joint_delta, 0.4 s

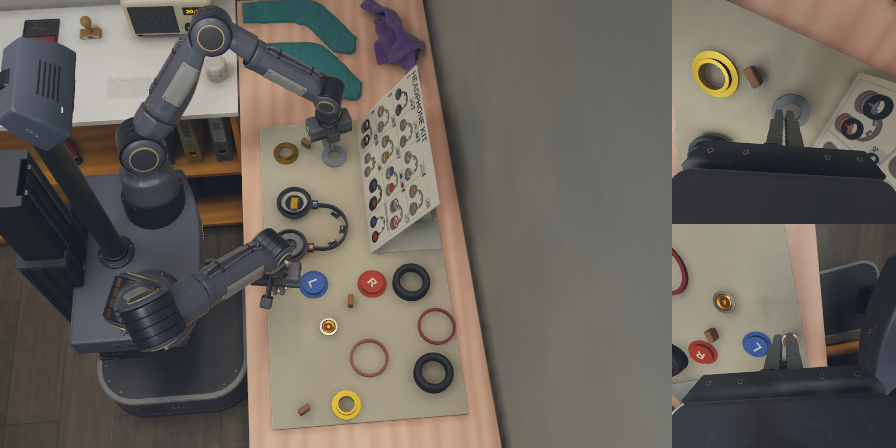R joints 20 20 42 117 -37 61 -39, 373 -162 123, 1 0 -100, -99 15 -1, 5. L joints 13 38 14 87 -34 60 -59, 522 263 60, -1 0 -100, 97 26 -1, 4. Torso joints 460. Base. Camera 440 -787 1706, 4 44 -90, 100 -8 1

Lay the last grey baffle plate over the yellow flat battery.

R604406494505566506340502 L489528493468501499523503 B500500500
